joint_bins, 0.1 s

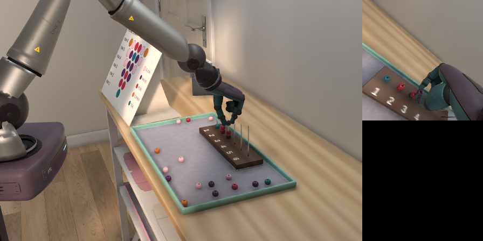R joints -39 40 -15 93 28 12 -19, 582 288 84, 0 0 -100, 91 41 0, 3, tips 15 34 124, 16 59 125, 7 45 63, -10 43 56, -22 42 51. Torso joints 691. Camera 521 -921 598, -6 92 -39, 100 4 -5

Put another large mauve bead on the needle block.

129 129 129 128 128 127 128 0 128 128 128 128 128 128 128 128 128 128 128 128 128 128 128 128
